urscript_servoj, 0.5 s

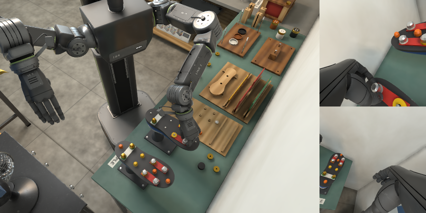R joints 6 122 25 100 -64 76 -158, 433 -369 476, 0 0 -100, 100 0 0, 81, tips 13 -10 103, 18 89 104, 3 90 105, -11 90 102, -24 88 86. L joints 110 9 -117 79 79 -57 74, 620 -17 199, -2 0 -100, -100 4 2, 12, tips 13 -22 105, 14 -56 105, 5 -37 56, -8 -34 49, -18 -35 45. Torso joints 661. Base. Camera 891 -315 1015, -47 30 -83, 52 85 2
servoj([0.1013, 2.1342, 0.4285, 1.7471, -1.1226, 1.3196, -2.7531]) # right
rq_move(0) # right
set_thumb([0.013, -0.010, 0.103]) # right
set_index([0.018, 0.089, 0.104]) # right
set_middle([0.003, 0.090, 0.105]) # right
set_ring([-0.011, 0.090, 0.102]) # right
set_little([-0.024, 0.088, 0.086]) # right
servoj([1.9198, 0.1613, -2.0404, 1.3705, 1.3723, -0.9987, 1.2998]) # left
rq_move(217) # left
set_thumb([0.013, -0.022, 0.105]) # left
set_index([0.014, -0.056, 0.105]) # left
set_middle([0.005, -0.037, 0.056]) # left
set_ring([-0.008, -0.034, 0.049]) # left
set_little([-0.018, -0.035, 0.045]) # left
set_torso([0.661])
set_base([0.000, 0.000, 0.0000])

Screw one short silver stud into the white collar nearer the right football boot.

servoj([0.0968, 2.1399, 0.4321, 1.7440, -1.1190, 1.3188, -2.7525]) # right
servoj([1.9495, -0.2218, -2.2833, 0.9294, 1.7496, -1.4228, 1.9212]) # left
rq_move(231) # left
set_thumb([0.012, -0.023, 0.105]) # left
set_index([0.013, -0.050, 0.105]) # left
set_middle([0.005, -0.037, 0.063]) # left
set_ring([-0.008, -0.033, 0.055]) # left
set_little([-0.018, -0.033, 0.050]) # left
set_torso([0.660])
